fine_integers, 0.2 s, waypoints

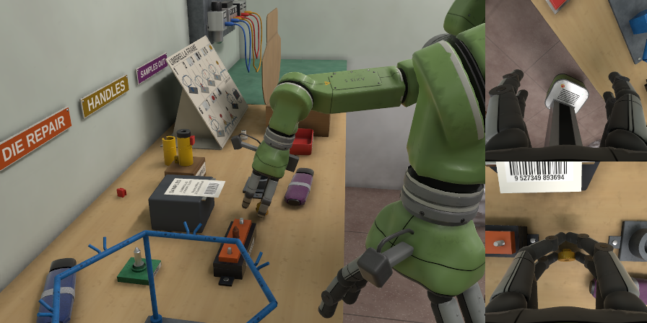R 444 -267 31, 30 -11 -95, -36 -93 0, 0, tips 19 -6 146, 18 6 146, -18 21 147, -18 -20 147. L 437 297 179, 9 -3 -100, 44 -89 7, 126, tips 18 74 147, 18 -74 147, -18 -74 147, -18 74 147. Base. Camera 647 602 522, -18 -90 -40, -98 21 -3
44402,-26731,3147,29964,-5603,4864,0,1864,-642,14580,1842,649,14603,-1842,2102,14688,-1842,-2033,14661,43700,29663,17852,30047,7098,1302,12610,1842,7400,14657,1842,-7408,14654,-1842,-7408,14653,-1842,7408,14654,0,0,0

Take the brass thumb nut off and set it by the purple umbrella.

44357,-26790,2839,30511,-5706,2483,0,1865,-408,14442,1842,316,14477,-1842,1502,14536,-1842,-1472,14555,43707,29669,17840,30050,7098,1313,12610,1842,7402,14656,1842,-7409,14652,-1842,-7409,14652,-1842,7410,14652,-3,-6,-1
